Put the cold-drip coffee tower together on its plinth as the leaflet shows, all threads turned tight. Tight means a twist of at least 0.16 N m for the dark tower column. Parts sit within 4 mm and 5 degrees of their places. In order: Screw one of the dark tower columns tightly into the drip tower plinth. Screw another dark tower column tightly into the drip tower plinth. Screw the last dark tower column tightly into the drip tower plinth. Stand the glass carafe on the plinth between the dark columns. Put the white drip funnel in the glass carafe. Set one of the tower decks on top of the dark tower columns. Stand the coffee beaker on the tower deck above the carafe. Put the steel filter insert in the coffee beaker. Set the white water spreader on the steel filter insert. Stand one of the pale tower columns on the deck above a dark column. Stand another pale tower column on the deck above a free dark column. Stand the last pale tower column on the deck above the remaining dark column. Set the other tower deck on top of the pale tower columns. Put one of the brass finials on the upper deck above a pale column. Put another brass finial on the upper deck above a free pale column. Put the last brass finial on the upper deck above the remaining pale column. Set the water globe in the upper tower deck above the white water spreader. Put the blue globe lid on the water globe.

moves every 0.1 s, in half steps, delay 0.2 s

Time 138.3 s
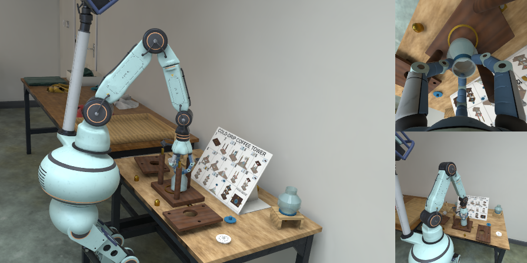C517 R496677666500600500570500571036t500477644i529513646m482514644e460535666

R495512502
R500516500
R500514500t501525487
R500508500
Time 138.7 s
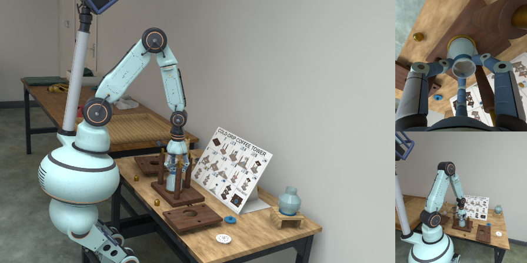C517 R492679668500600500570500571036t500477644i528514646m481513644e460535667

R499506502
R499506502
Rt501525487i456480469
Rt501519491i465483480m527487485
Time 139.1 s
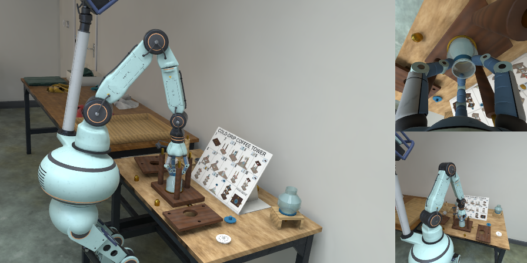C517 R492681668500600500570500571035t500477644i527514646m480512645e461536668

R499504502t500507497i487494495m510496496
Rt500499500i501500500m500501500
Rt500497500i503501500m498502500
Rt500496500i504502500m497503500
